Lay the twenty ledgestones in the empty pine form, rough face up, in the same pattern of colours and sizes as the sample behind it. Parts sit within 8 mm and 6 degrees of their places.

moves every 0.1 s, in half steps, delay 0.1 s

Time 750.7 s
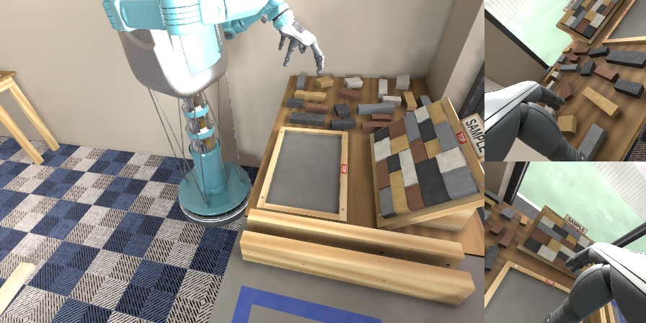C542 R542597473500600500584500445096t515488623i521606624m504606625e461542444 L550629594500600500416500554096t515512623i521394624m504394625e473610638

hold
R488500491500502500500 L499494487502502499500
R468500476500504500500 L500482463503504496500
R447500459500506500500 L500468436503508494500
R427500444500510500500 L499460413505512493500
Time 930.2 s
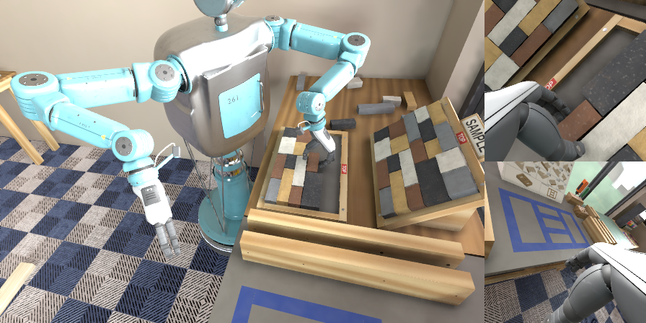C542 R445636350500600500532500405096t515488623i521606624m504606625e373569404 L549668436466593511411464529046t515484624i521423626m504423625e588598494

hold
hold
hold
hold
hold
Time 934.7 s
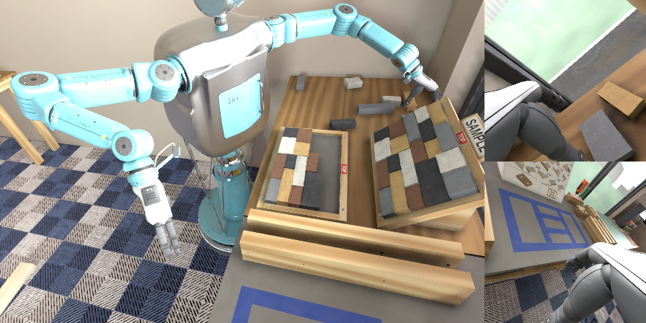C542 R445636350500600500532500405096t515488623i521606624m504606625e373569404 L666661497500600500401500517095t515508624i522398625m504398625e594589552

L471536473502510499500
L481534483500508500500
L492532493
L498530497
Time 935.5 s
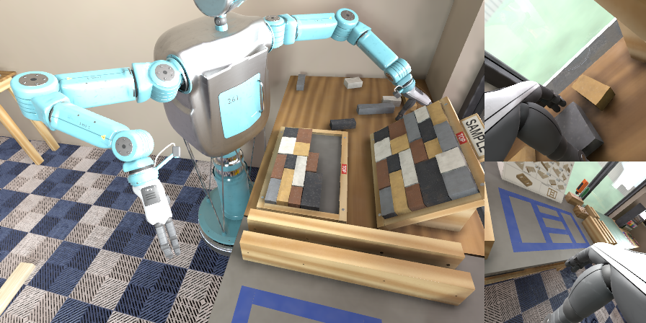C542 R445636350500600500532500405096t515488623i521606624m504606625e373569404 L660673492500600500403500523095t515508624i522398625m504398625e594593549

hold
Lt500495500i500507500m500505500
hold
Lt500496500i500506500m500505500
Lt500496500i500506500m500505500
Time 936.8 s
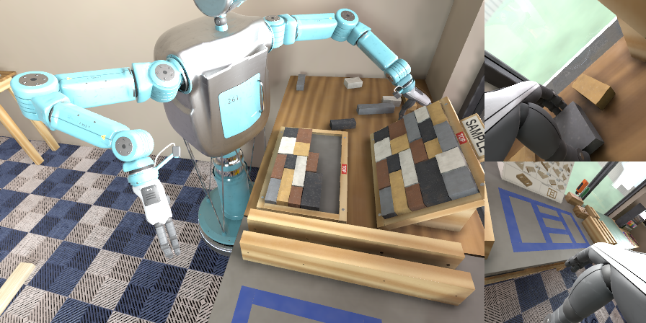C542 R445636350500600500532500405096t515488623i521606624m504606625e373569404 L660673492500600500403500523071t515496624i521410625m504410625e594593549

Lt501470497i499521499m500511499
hold
Lt501469496i500521498m500512498
hold
Lt502469496
hold
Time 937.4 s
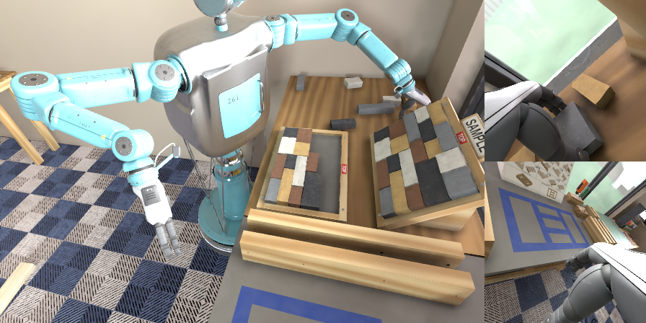C542 R445636350500600500532500405096t515488623i521606624m504606625e373569404 L660673492500600500403500523068t515495624i521412625m504412625e594593549

hold
L500474500
L496448500
L481422506500502500500
L457418513500504500500
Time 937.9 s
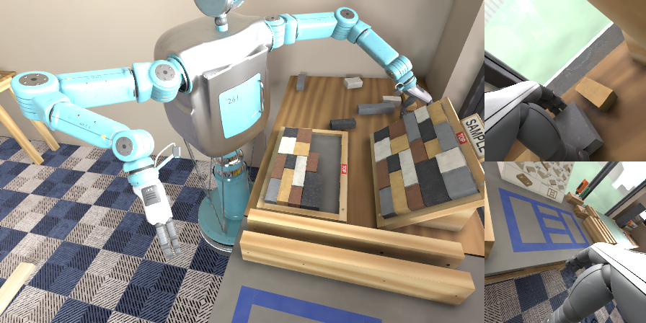C542 R445636350500600500532500405096t515488623i521606624m504606625e373569404 L660668492500600500403500523067t515495625i521413625m504412625e594592551

L427440518500508500500
L404470517500512500500
L391490511501520502500
L388496496501524502500
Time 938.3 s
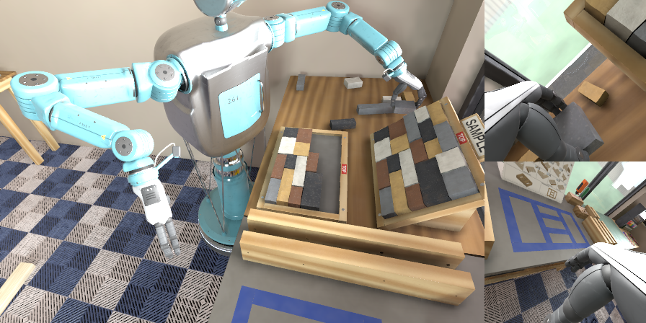C542 R445636350500600500532500405096t515488623i521606624m504606625e373569404 L649657495500600500404500527067t515495625i521413625m504412625e588588564

L389500482501528502500
L391502469498532501500
L396500458498536501500
L400500448501536502500
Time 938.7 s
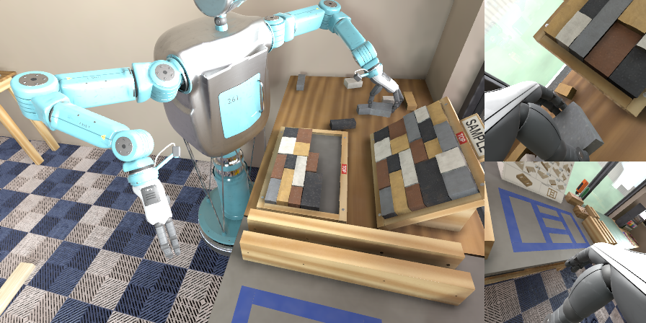C542 R445636350500600500532500405096t515488623i521606624m504606625e373569404 L627656493501600501410500544067t515495625i521413625m504412625e583588573

L406498438501538502500
L411498431501538502500e527500462
L417500422500538500500e535496444
L423498417498538501500e537494431
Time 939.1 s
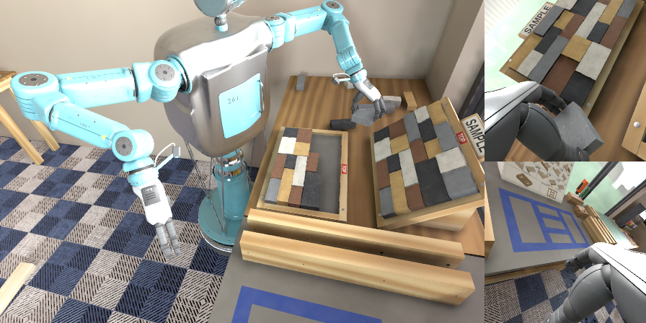C542 R445636350500600500532500405096t515488623i521606624m504606625e373569404 L604656480500600501427500569067t515495625i521413625m504412625e586589568

L427498415499538503500e536498420
L430498413501538502500e534498414
L436500410500536500500e530498407
L438498406498536501500e524494399
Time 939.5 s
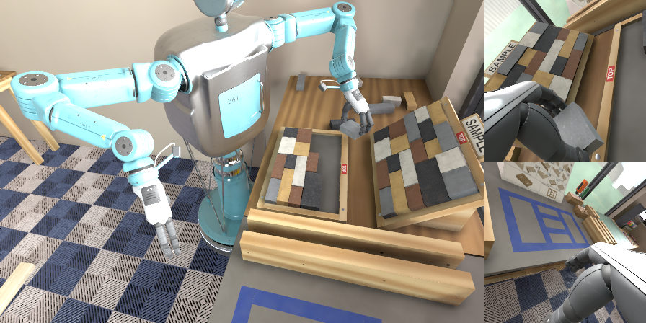C542 R445636350500600500532500405096t515488623i521606624m504606625e373569404 L588656462500600501449500586067t515495625i521413625m504412625e594588552

L442498404498536501500
L445496402500536500500
L447498401500534500500
L450498402498534501500e494492396
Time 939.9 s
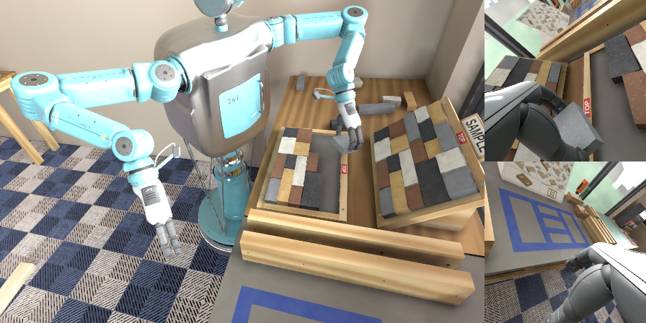C542 R445636350500600500532500405096t515488623i521606624m504606625e373569404 L576656442500600501473500596067t515495625i521413625m504412625e598587530

L451498401498534501500
L455498399497534499500
L456502396497534499500
L457504398500532500500
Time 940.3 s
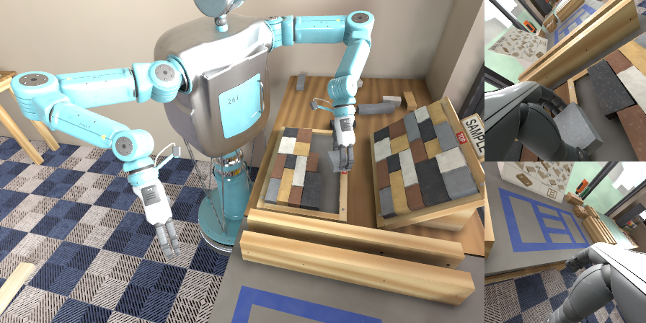C542 R445636350500600500532500405096t515488623i521606624m504606625e373569404 L565656421500600500498500600067t515495625i521413625m504412625e595586508

L460504401500530500500e458502404
L464502408498530501500e455508415
L472502426497524499500e461514435
L481500446497516499500e470516455
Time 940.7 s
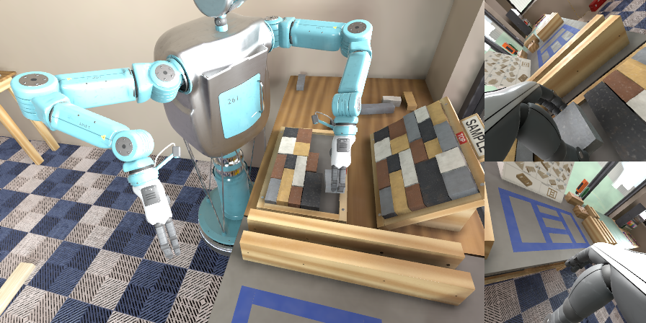C542 R445636350500600500532500405096t515488623i521606624m504606625e373569404 L557657400500600501521499598067t515495625i521413625m504412625e587587488

L492500473498508501500e484510475
L497496490e494502494
hold
hold
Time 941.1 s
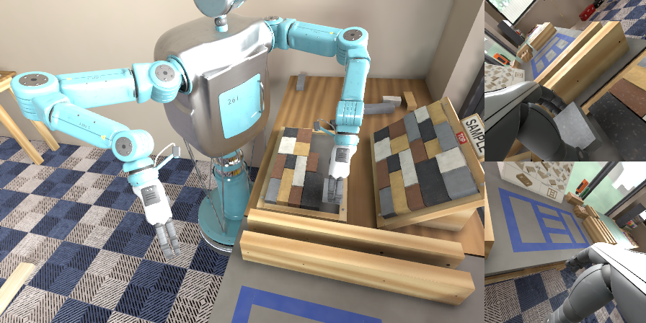C542 R445636350500600500532500405096t515488623i521606624m504606625e373569404 L554658393500600500528500596067t515495625i521413625m504412625e582589482

hold
hold
L501498502
L503498501
hold
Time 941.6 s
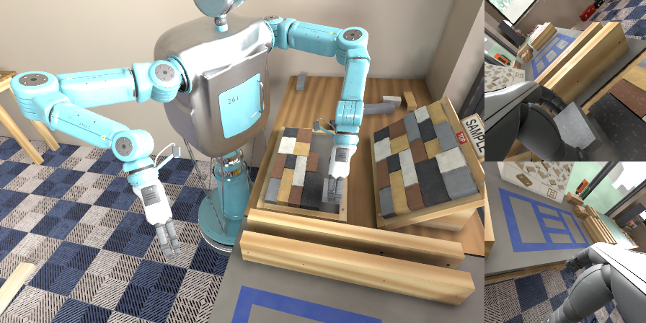C542 R445636350500600500532500405096t515488623i521606624m504606625e373569404 L554658393500600500528500596067t515495625i521413625m504412625e582589482

Li499520498m501511499
hold
hold
L500510500502500499500
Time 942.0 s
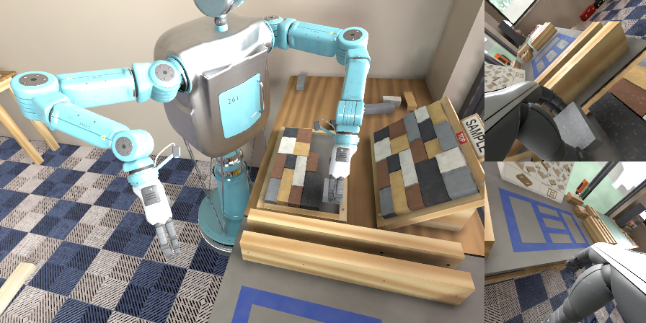C542 R445636350500600500532500405096t515488623i521606624m504606625e373569404 L554658393500600500528500596068t515495625i521413625m505412625e583589482

L500524500503500498500
L497532499
L496532500
L495526503
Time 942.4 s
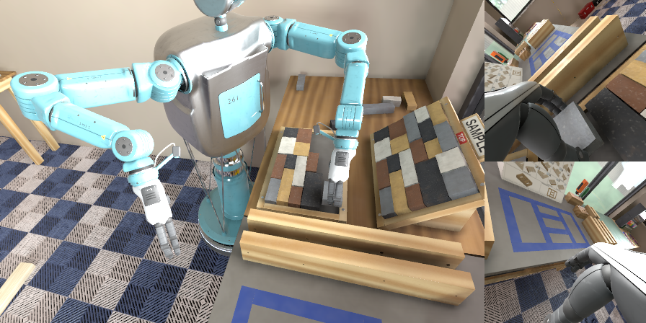C542 R445636350500600500532500405096t515488623i521606624m504606625e373569404 L554662393500600501528499596068t515495625i521413625m505412625e581592481

L495522503
L495518498
L497516495
L497514495
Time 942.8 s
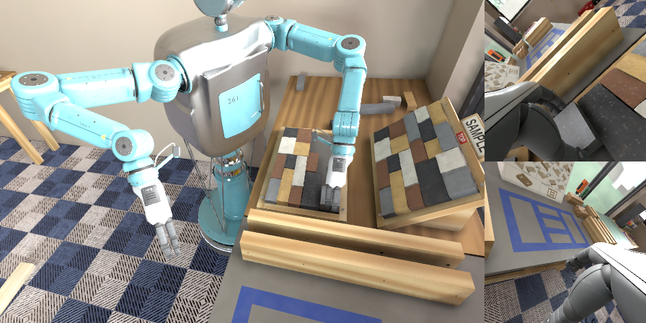C542 R445636350500600500532500405096t515488623i521606624m504606625e373569404 L553667393500600501528499596068t515495625i521413625m505412625e581595481

L498510497
L499504498
L500502500
hold
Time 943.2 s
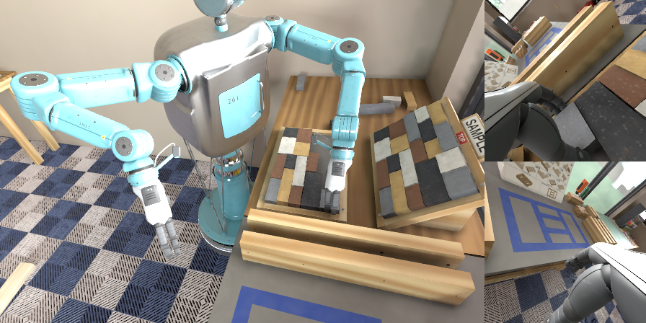C542 R445636350500600500532500405096t515488623i521606624m504606625e373569404 L553670392500600501528499596068t515495625i521413625m505412625e580597480

hold
L500502500t501476498i499515499m500508499
Lt500492500i500505500m500503500
Lt500501500i500499500m500499500
Lt500501500i500498500m500498500
Lt500501500i500498500m500498500
Lt500501500i500498500m500497500
Lt500504500i500494500m500495500
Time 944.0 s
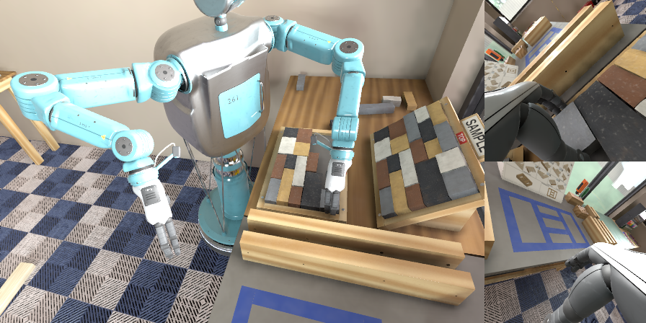C542 R445636350500600500532500405096t515488623i521606624m504606625e373569404 L553670392500600501528499596073t515498624i521411625m504410625e580597480

Lt500504500i500494500m500495500
hold
hold
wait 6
L499474498t501497500i500503500m500501500
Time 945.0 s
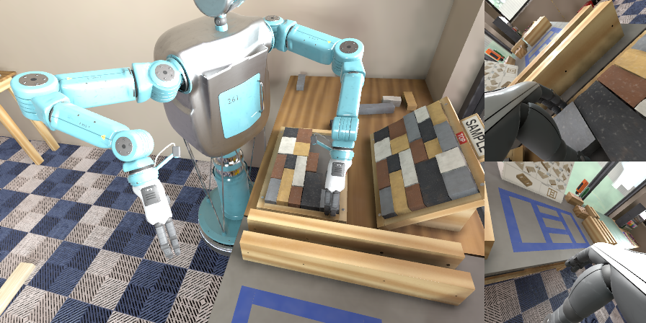C542 R445636350500600500532500405096t515488623i521606624m504606625e373569404 L553670392500600501528499596083t515502624i521404625m504405625e579597480

L502450503500498500500t501492501i500506501m500503500e511464508
L514440524500486500500t500497500i500503500m500501500e526446526
L528450551500474500500i500499500m500501500e538444547
L537470566500464500500t500502500i500498500
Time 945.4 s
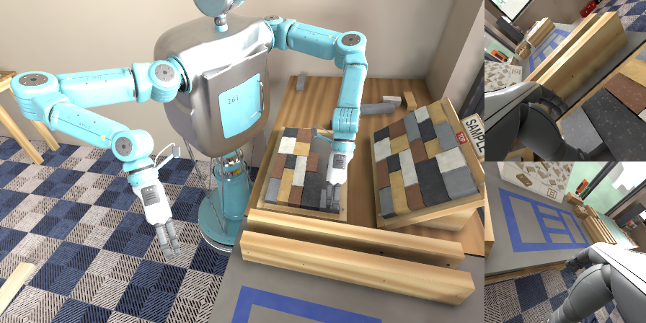C542 R445636350500600500532500405096t515488623i521606624m504606625e373569404 L554662394501600501525499597075t515497625i521409626m504407625e582590482

L538490572501462502500
L537498571501460502500t500501500
L537500571500460500500
L537500571500460500500
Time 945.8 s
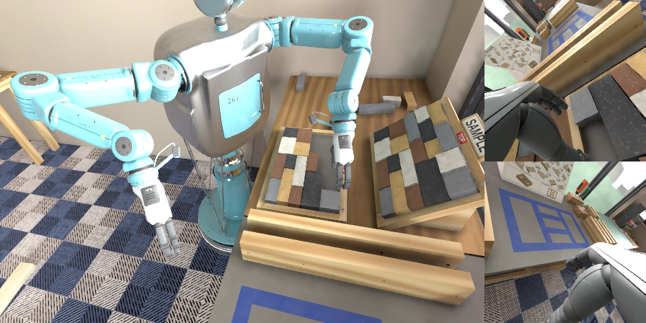C542 R445636350500600500532500405096t515488623i521606624m504606625e373569404 L562658409500600501498499600078t515499625i521407626m504407625e590585495

L536500572500460500500e522502559
L536500572502462499500
L536500572503462501500
L536500572501460502500
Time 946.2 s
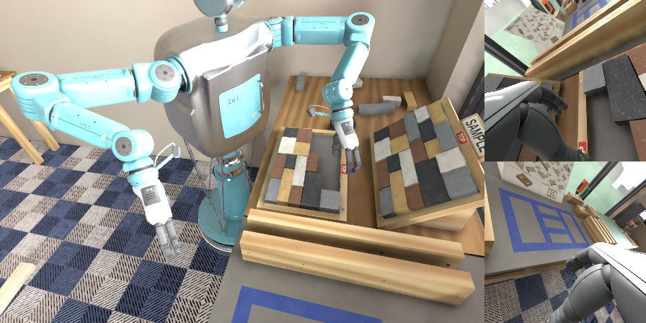C542 R445636350500600500532500405096t515488623i521606624m504606625e373569404 L570658424500600501470500595078t515500625i521407626m504407625e595586508

L536502572500460500500
L536502572502462499500e506500552
L536500572502462499500
L534500573500462500500
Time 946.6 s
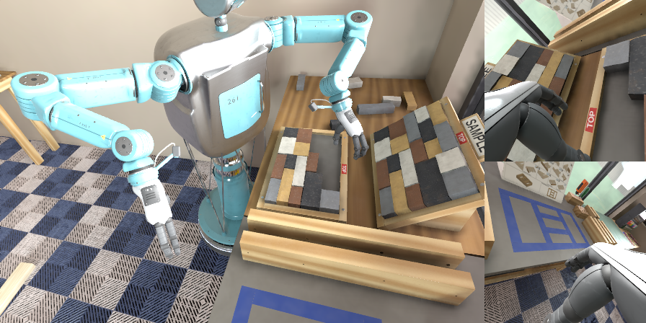C542 R445636350500600500532500405096t515488623i521606624m504606625e373569404 L576658437500600500447500585078t515500624i521407626m504407625e597588521

L533502575500460500500
L532500574502460499500
L531500572503462501500e496498550
L532500574503462501500e493494550
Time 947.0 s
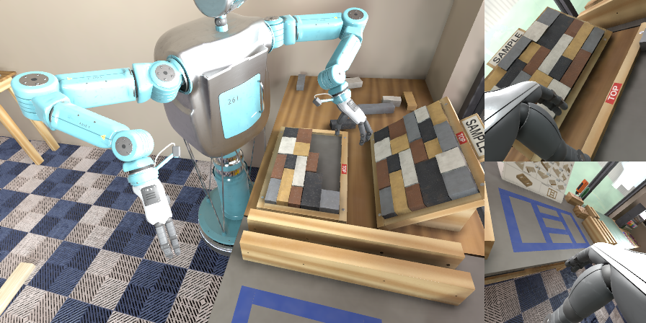C542 R445636350500600500532500405096t515488623i521606624m504606625e373569404 L584658454500600500423500563078t515500624i521407626m504407625e597589533

L532500574502460499500
L532500574500460500500
L532502574500462500500
L530500575502462499500
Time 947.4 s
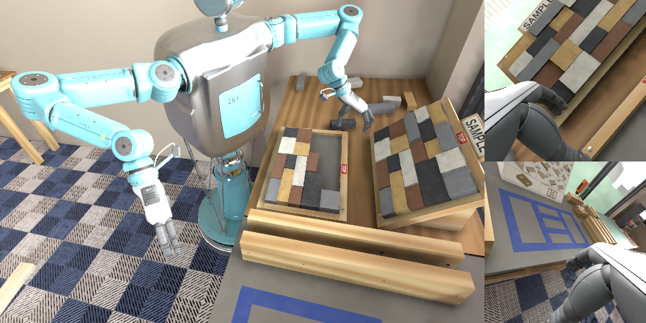C542 R445636350500600500532500405096t515488623i521606624m504606625e373569404 L591658470499600501408499539078t515500624i521407626m504407625e596589545

L529500573502462499500
L529500573500460500500
L529500576500460500500
L529500576502460499500
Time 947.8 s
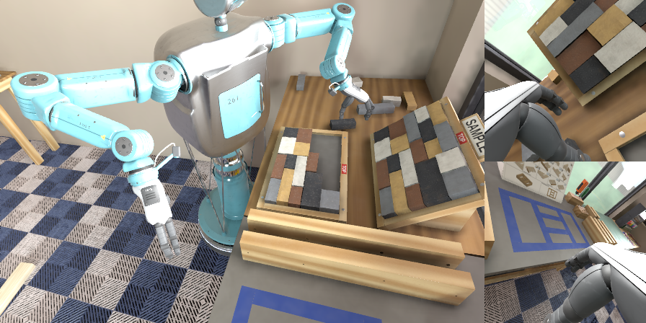C542 R445636350500600500532500405096t515488623i521606624m504606625e373569404 L597658486499600500401499512078t515500624i521407626m504407625e592589557

L529500576502462499500
L529500576500462500500
L527500577500462500500
L526500575500460500500
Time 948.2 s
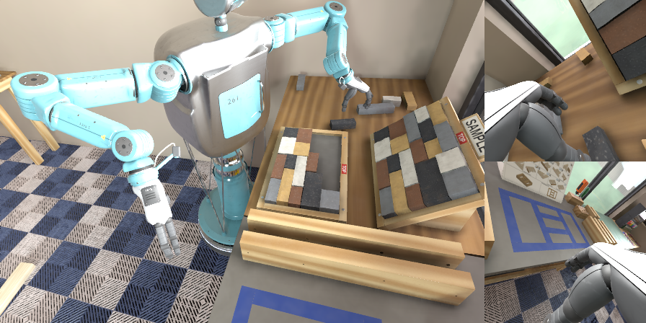C542 R445636350500600500532500405096t515488623i521606624m504606625e373569404 L603658502499600500401499483078t515500624i521407626m504407625e586589568

L526502575502460499500
L526500575502462499500
L527500577500462500500
L525500578500460500500
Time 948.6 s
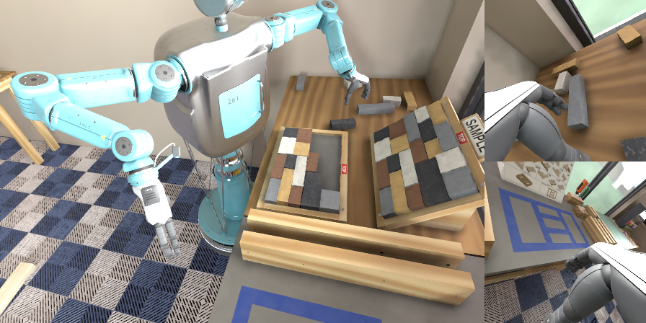C542 R445636350500600500532500405096t515488623i521606624m504606625e373569404 L609658518500600500410500456078t515500624i521407626m504407625e580589576

L525500578500460500500
Re500498500 L524500576502462499500e472504527
L524500576502462499500e473508525
L524500576500462500500
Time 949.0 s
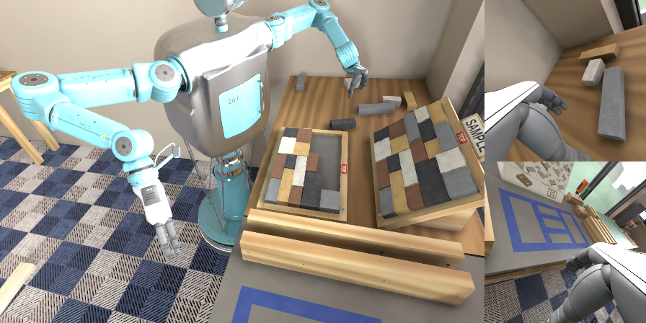C542 R445636350500600500532500405096t515488623i521606624m504606625e373569404 L614658534499600500426499432078t515500624i521407626m504407625e573588583

L523500577500460500500
L523500577500460500500
L521500578502462499500
L521500578502462499500
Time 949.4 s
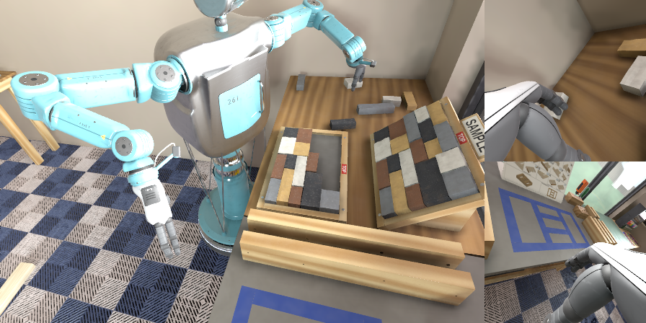C542 R445636350500600500532500405096t515488623i521606624m504606625e373569404 L619658550499600499449499414078t515500624i521407626m504407625e568589587

L521500578500462500500
L521502578500460500500
L521506578502460499500e497508504
L520512576502464499500
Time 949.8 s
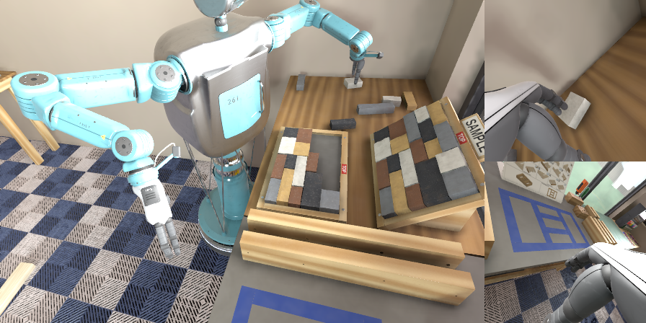C542 R445636350500600500532500405096t515488623i521606624m504606625e373569404 L624658567499600499475499403078t515500624i521407626m504407625e566589589

L519514570500466500500
L513510557500472500500
L509506541502480499500
L504502523502490499500
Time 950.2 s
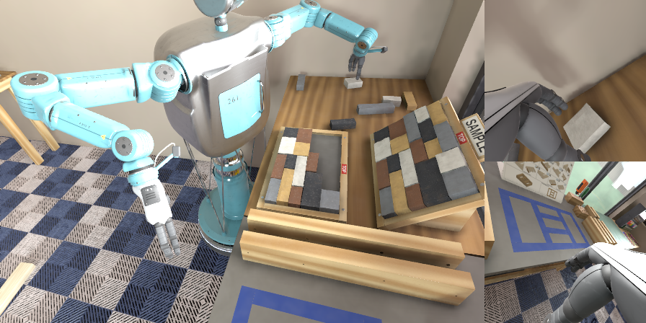C542 R445636350500600500532500405096t515488623i521606624m504606625e373569404 L627660580499600499497499400078t515500624i521407626m504407625e566590589

hold
hold
hold
L502526499500498500500t500496500i500504500m500505500
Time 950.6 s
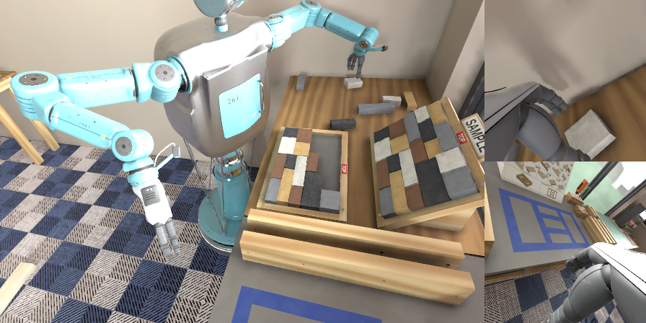C542 R445636350500600500532500405096t515488623i521606624m504606625e373569404 L628661584500600499504499400078t515500624i521407626m504407625e566590589

L504548500502496499500
L504548500502496499500t500496500i500504500m500505500
L503534501t500496500i500504500m500505500
L500524500t500496500i500504500m500505500
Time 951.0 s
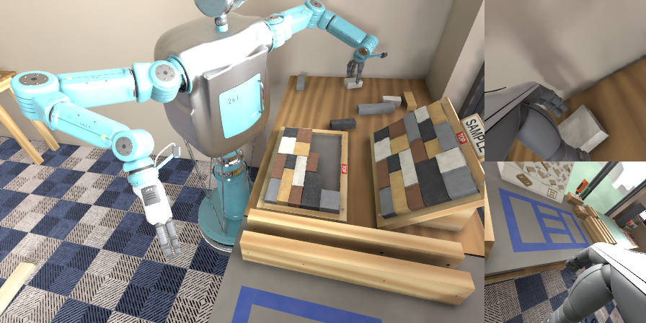C542 R445636350500600500532500405096t515488623i521606624m504606625e373569404 L629669584500600500506500400069t515496624i521411626m504412625e570590586

L500520500t500496500i500504500m500505500
L500514500t500496500i500504500m500505500
L500508500t500496500i500504500m500505500
Lt500496500i500504500m500505500
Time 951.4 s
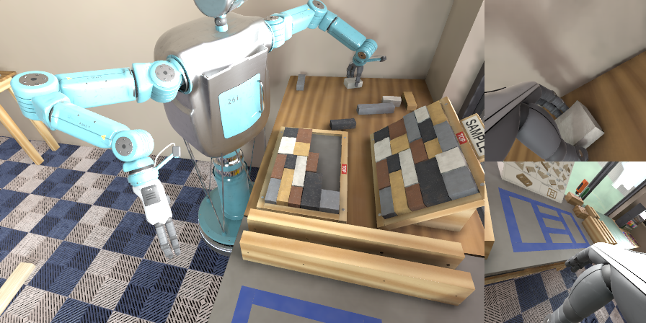C542 R445636350500600500532500405096t515488623i521606624m504606625e373569404 L629673584500600500506500400059t515491624i521416626m505418625e572590585

Lt500496500i500505500m500499500
Lt500496500i500505500
Lt500501500i500500499m499500500
Lt500490499i500506499m500505499
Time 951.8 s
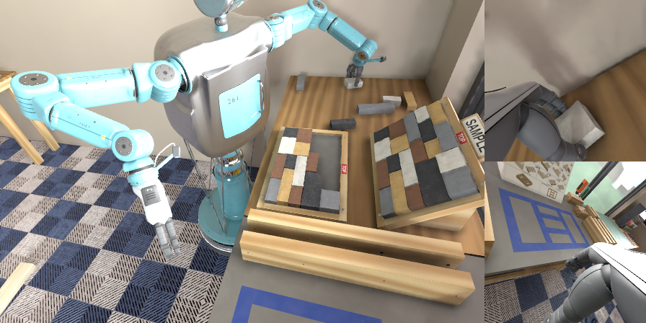C542 R445636350500600500532500405096t515488623i521606624m504606625e373569404 L629673584500600500506500400054t515488625i521420626m505418625e572590585

Lt501479497i499513498m500509499
Lt502471494i499519497m500510498
Lm500510498
Lt502470494i500520497m500512498
L500486500
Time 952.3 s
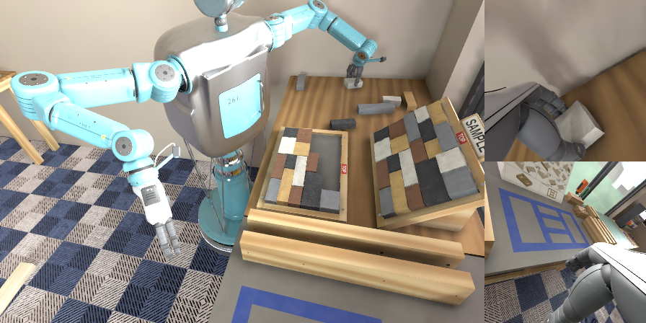C542 R445636350500600500532500405096t515488623i521606624m504606625e373569404 L629673584500600500506500400050t515486624i521421625m504421625e572590584

L500462500t502470493
L496436489500504500500
L487418468501510502500e473502522
L477428442501518502500e479504516
